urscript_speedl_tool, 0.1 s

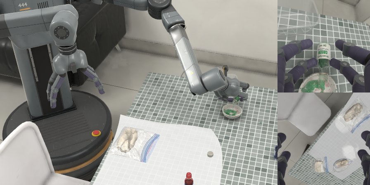R -281 966 1280, 0 100 0, 93 0 37, 151, tips 22 -87 176, 22 87 176, -22 87 176, -22 -87 176. L 353 1268 1613, 46 72 52, 88 -30 -36, 45, tips 22 32 176, 22 -32 176, -22 -22 174, -22 22 174. Camera 1325, -4 61 79, 100 6 0

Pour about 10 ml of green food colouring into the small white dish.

speedl(in_tool([0.000, 0.000, 0.000, 0.00, 0.00, 0.00]), a=5) # right
rq_move(0) # right
set_thumb([0.000, 0.000, 0.000]) # right
set_index([0.000, 0.000, 0.000]) # right
set_middle([0.000, 0.000, 0.000]) # right
set_ring([0.000, 0.000, 0.000]) # right
speedl(in_tool([0.011, 0.015, -0.007, 0.14, -0.58, -0.09]), a=5) # left
rq_move(178) # left
set_thumb([0.000, 0.000, 0.000]) # left
set_index([0.000, 0.000, 0.000]) # left
set_middle([0.000, 0.000, 0.000]) # left
set_ring([0.000, 0.000, 0.000]) # left
